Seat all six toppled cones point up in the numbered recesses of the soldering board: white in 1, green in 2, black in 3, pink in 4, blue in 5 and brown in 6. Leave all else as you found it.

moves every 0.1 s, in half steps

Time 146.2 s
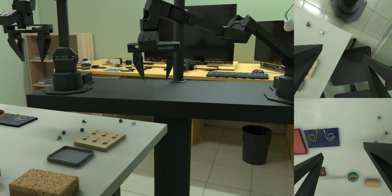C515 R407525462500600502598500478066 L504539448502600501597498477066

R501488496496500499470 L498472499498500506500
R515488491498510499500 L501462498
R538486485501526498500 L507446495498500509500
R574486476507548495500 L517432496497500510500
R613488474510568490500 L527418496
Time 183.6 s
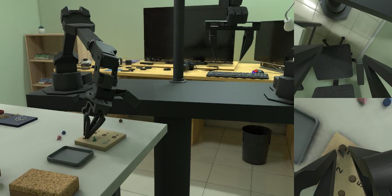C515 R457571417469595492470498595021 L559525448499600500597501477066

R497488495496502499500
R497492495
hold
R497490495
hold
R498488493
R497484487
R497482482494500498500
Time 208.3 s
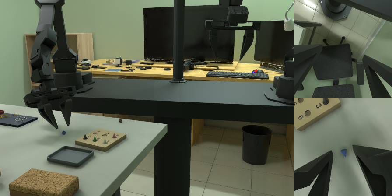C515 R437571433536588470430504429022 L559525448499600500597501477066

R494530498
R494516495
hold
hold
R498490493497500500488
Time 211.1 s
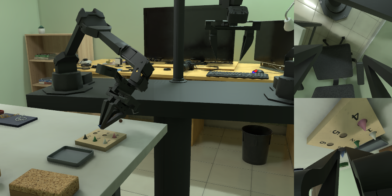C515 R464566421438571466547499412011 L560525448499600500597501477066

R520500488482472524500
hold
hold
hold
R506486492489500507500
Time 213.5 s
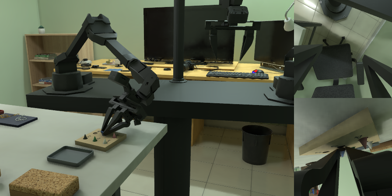C515 R466569420431554452557499418011 L560525448499600500597501477066

R510486498497500497510
R508478494495500496500
R506472489
R506470487494498495500
hold
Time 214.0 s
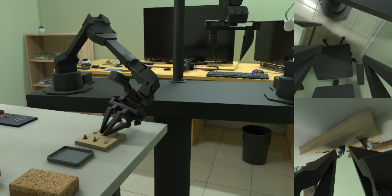C515 R466569420430553452557499418021 L560525448499600500597501477066

hold
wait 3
R502450491495498493500
R502432491499492489500
R502422494508478478500
R502422494518464466515
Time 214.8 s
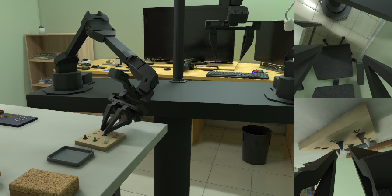C515 R466568420433555451559500419021 L560525448499600500597501477066

R501432496534448456500
R500442500548434449500
R500448503552428450500
R503454505553430455500
R511466506552430462500
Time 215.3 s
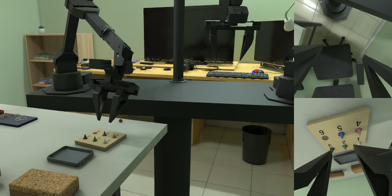C515 R467562422471585455587503451036 L560525448499600500597501477066

R518478507555428471500
R524480509557420477500
R525476510558414486500
R529486521558406496500
R531484528555400506500
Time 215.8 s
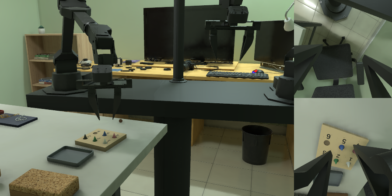C515 R469562426499600493599502515036 L560525448499600500597501477066

R530482533548394514500
R526482534540392520500
R528482539531388525500
R529482540522386526500
R528474541512382526500
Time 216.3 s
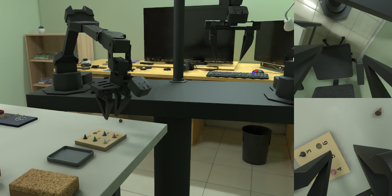C515 R472563433482597517567499574036 L560525448499600500597501477066

R525468542504382524500
R520470542498380522500
R517464540492380516500
R515466538490378512500
R511474537490378510500
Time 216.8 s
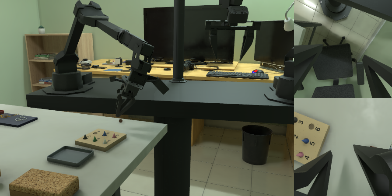C515 R475564442459591497490498599036 L560525448499600500597501477066

R509482539489378507500
R508486538490376502500
R509490536490376500500
R508494535491378498500
R506496531491388498500
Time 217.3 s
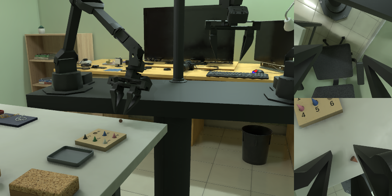C515 R475566450472589464419497558036 L560525448499600500597501477066

R502498525493402496500
R503494518494420495500
R503492513494440495500
R499486502494464495500
hold
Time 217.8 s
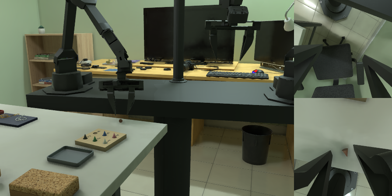C515 R475570456497589454400498502036 L560525448499600500597501477066

hold
hold
R498496493497500497500
R494516495498500499485
R491528495500502500500
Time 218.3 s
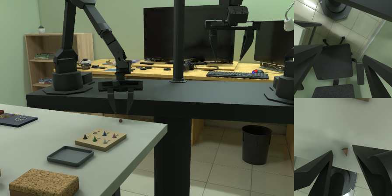C515 R475570456500588453400498496022 L560525448499600500597501477066

R493532496
R495520496
hold
R498500496
hold
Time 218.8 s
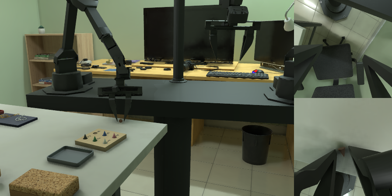C515 R474575456499588453400498497021 L560525448499600500597501477066

R498496496
R505482488495500496500
R511466480494500495500
R512462479
hold
R510478482495502493500
R506494487497502495500
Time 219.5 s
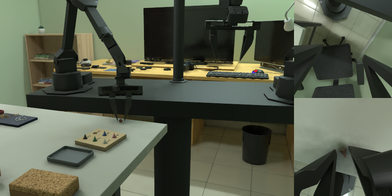C515 R475574456499588453400497497021 L560525448499600500597501477066

R505496488
R502498488497502497500
hold
hold
R505488491497500497489
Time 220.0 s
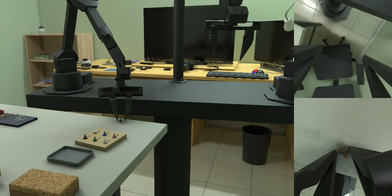C515 R475575455500588453400498497021 L560525448499600500597501477066

R509484489
hold
R509482489495500496497
hold
hold
